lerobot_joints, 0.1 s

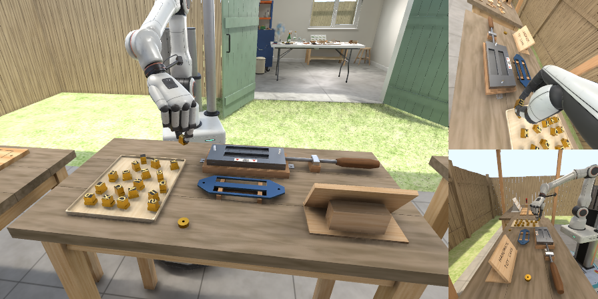R joints 18 -10 124 23 56 -86, 511 -24 958, -1 0 -100, 85 53 -1, 6, tips 21 46 176, 23 83 178, 9 64 89, -14 60 80, -31 59 73. Torso joints 402. Base. Camera 1246 -39 1294, -86 17 -47, 20 98 -1
{"j1.pos": 17.9, "j2.pos": -10.1, "j3.pos": 123.6, "j4.pos": 23.4, "j5.pos": 55.9, "j6.pos": -86.1, "grip.pos": 4, "thumb_x.pos": 21.0, "thumb_y.pos": 46.3, "thumb_z.pos": 176.5, "index_x.pos": 22.8, "index_y.pos": 83.1, "index_z.pos": 177.8, "middle_x.pos": 9.3, "middle_y.pos": 63.8, "middle_z.pos": 88.8, "ring_x.pos": -14.0, "ring_y.pos": 60.2, "ring_z.pos": 79.9, "little_x.pos": -30.9, "little_y.pos": 59.1, "little_z.pos": 72.7, "t1.pos": 401.8, "forward.pos": 0.0, "left.pos": 0.0, "turn_left.pos": 0.0}

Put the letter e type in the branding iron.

{"j1.pos": 9.3, "j2.pos": -12.7, "j3.pos": 125.6, "j4.pos": 19.9, "j5.pos": 45.3, "j6.pos": -64.8, "grip.pos": 0, "thumb_x.pos": 22.6, "thumb_y.pos": 60.0, "thumb_z.pos": 172.9, "index_x.pos": 24.4, "index_y.pos": 71.9, "index_z.pos": 173.7, "middle_x.pos": 9.2, "middle_y.pos": 63.8, "middle_z.pos": 88.6, "ring_x.pos": -14.2, "ring_y.pos": 60.6, "ring_z.pos": 79.7, "little_x.pos": -30.3, "little_y.pos": 59.0, "little_z.pos": 72.7, "t1.pos": 401.8, "forward.pos": 0.0, "left.pos": 0.1, "turn_left.pos": 0.0}
